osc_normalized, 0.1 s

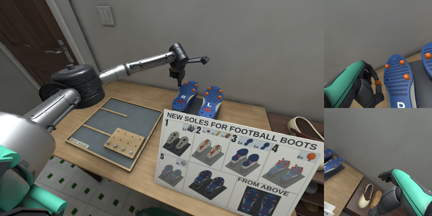R 481 -335 551, 0 0 -100, 100 0 0, 96, tips 15 -12 123, 21 106 124, 4 106 125, -13 107 122, -28 104 102. L 681 146 171, 0 0 -100, -97 -26 1, 4, tips 17 -33 106, 18 -59 108, 6 -45 63, -10 -43 56, -22 -42 51. Base. Head 20 39. Camera 128 29 554, 66 27 -71, 34 -94 -4

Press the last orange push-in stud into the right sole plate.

[0.000, 0.000, 0.000, 0.000, 0.000, 0.000, -1.00, 0.000, 0.000, 0.000, 0.000, 0.000, 0.000, 0.000, 0.000, 0.000, 0.000, 0.000, 0.000, 0.000, 0.000, 0.000, 0.030, -0.025, -0.041, -0.005, 0.001, 0.047, 1.00, 0.000, 0.000, 0.000, 0.000, 0.000, 0.000, 0.000, 0.000, 0.000, 0.000, 0.000, 0.000, 0.000, 0.000, 0.000, 0.000, 0.000, 0.000, 0.000, 0.000]
